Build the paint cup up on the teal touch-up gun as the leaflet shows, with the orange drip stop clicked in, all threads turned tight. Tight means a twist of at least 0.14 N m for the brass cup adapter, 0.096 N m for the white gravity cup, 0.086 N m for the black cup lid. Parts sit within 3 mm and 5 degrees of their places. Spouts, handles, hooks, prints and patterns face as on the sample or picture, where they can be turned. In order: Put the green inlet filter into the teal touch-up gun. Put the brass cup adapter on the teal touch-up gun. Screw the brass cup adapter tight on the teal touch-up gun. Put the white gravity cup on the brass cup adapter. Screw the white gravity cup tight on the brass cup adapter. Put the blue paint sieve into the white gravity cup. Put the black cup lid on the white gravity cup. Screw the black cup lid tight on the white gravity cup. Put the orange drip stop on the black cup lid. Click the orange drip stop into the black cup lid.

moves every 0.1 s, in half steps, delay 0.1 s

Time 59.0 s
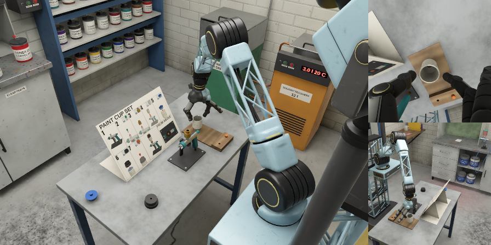C538 R523737566501600500591499542064t500455676i530623658m500543678r470625657e535591479

R500524500
R500512500502500501500
hold
hold
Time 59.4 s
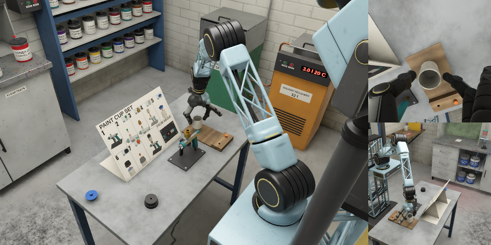C538 R523742566501600501591499542064t500455676i530623658m500543678r470625657e534593481

hold
Rt500503500i500501499m500496500
Rt500505500m500495500
Rm500495500
Rt500505500i500502498m500495500
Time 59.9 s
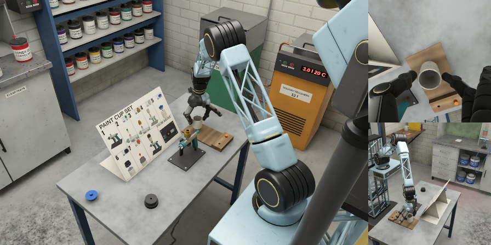C538 R523742566500600501591499542058t500458676i530623659m500540678r470625657e534593481

Rt500505500m500495500
Rt500505500m500495500
Rt500505500m500495500
Rt500503500i500502498m500494499r500499501
